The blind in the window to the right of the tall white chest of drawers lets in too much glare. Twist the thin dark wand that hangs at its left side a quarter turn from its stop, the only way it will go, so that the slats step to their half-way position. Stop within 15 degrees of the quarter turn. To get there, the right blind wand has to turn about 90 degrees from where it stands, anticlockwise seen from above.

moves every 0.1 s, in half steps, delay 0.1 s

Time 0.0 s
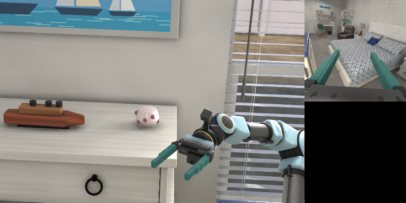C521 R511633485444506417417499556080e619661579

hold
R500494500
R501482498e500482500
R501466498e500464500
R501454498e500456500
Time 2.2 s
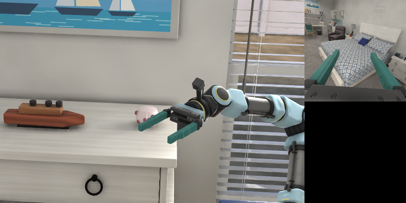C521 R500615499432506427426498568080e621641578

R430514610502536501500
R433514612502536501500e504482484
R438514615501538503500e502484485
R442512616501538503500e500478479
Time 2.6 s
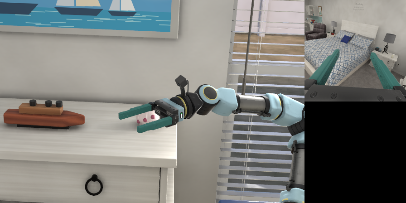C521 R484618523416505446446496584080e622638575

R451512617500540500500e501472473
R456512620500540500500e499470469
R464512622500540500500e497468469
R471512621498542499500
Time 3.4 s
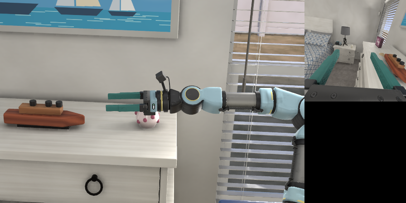C521 R467625576400505503503497600080e620626563

R516510619498544499500
R523512618498544499500
R532512614497542498500e465458444
R539512611497542498500
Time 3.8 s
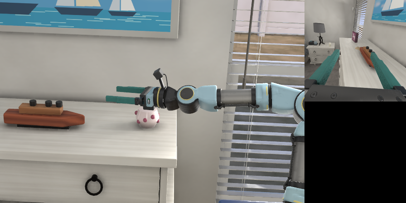C521 R470628602406506534534498594080e615618554

R548510607497544498500
R556512605497544498460
R565512601497544498460
R570512596496542500460
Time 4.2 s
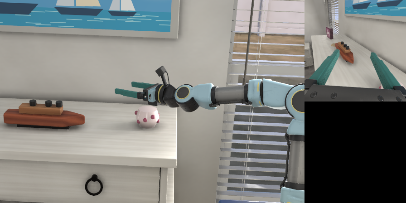C521 R480631627422509562562500579080e606610542

R576510593496542500460
R583512590497544498466
R586512584497544498500
R589512582496542500500
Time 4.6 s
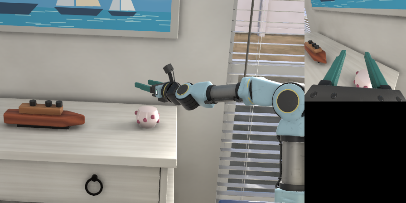C521 R496634648445511583583501556043e596607536

R594516578496542500500
R596518574496542500500
R596518570496542500500
R598520566496542500500
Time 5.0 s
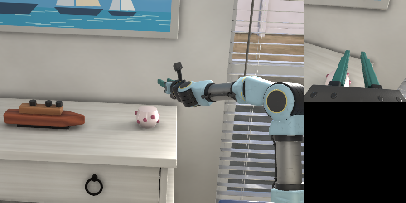C521 R516637666473514595596502527027e592608539

R600522563496542500500
R601522561496542500500
R600524555496542500500
R600524551496542500500
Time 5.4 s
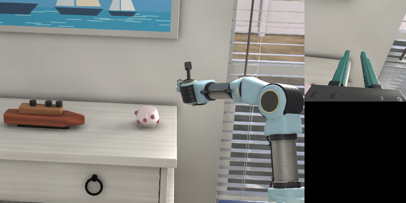C521 R538642681504518598600502496027e590612549

R601526549497544501500
R597526547496544503500
R597530543496542503500
R593530538497542501500
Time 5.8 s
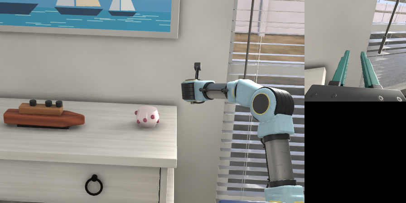C521 R560649692535522591593502464027e588620561

R584528533496540500500
R570526527495534502500
R559520521497528501500
R546518516500524500500
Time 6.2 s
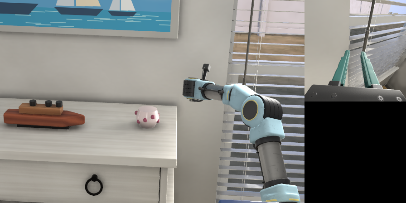C521 R579655700560526576579500438027e585631573

R534512510500518500500
R524508506499512502500
R512502502500506500500
hold
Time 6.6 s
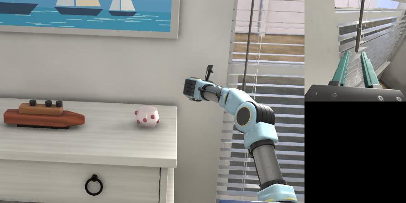C521 R586659703570527567569500428027e582639580

hold
hold
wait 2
R502496497
hold
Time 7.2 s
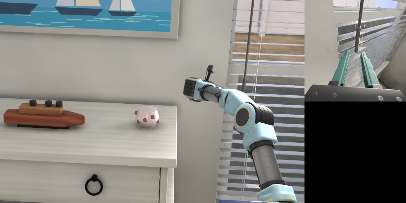C521 R587659704570526566569500427027e582640580

hold
hold
R516502509499502502500
R532508520
R546516532499502502500
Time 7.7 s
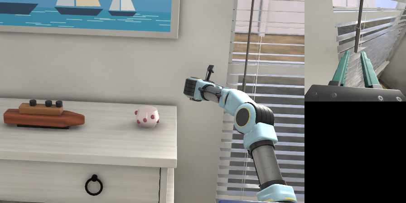C521 R588659704570527566568500427027e582640581

R550518537
R549516536
R541512530500500500500
R530508524
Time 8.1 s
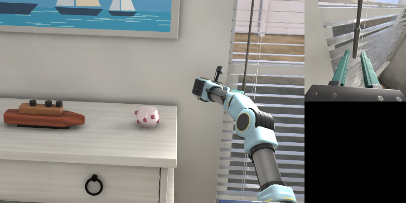C521 R598663712571528565567500426027e585647586

R524506518
R516502511
R510502506
R503498502
